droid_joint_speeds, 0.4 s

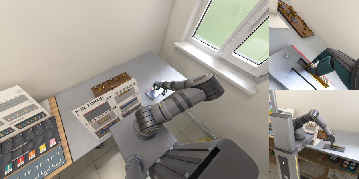R joints 108 54 35 114 46 25 -133, 284 -311 37, 15 3 -99, 99 7 15, 5, tips 13 27 105, 13 53 106, 5 37 57. Torso joints 588. Base. Head -34 58. Camera -4 118 766, 44 -30 -84, -57 -82 0

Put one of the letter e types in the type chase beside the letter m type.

[-0.27, -0.14, -0.15, -0.02, -0.06, -0.06, 0.25, 1.00, 0.000, 0.000, 0.000, 0.000, 0.000, 0.000, 0.000, 0.000, 0.000, 0.000, 0.000, 0.000, 0.000, 0.00, 0.00]
